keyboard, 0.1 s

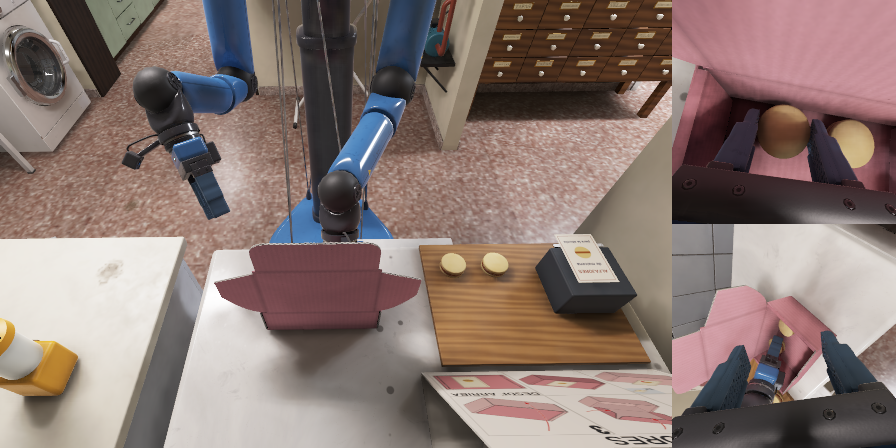R -221 479 427, 38 71 -59, -45 70 55, 75. L 5 636 319, 1 82 -57, -100 0 -2, 51. Base. Camera 673, -1 77 63, 100 1 0

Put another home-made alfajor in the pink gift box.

L> f3 w1 x1
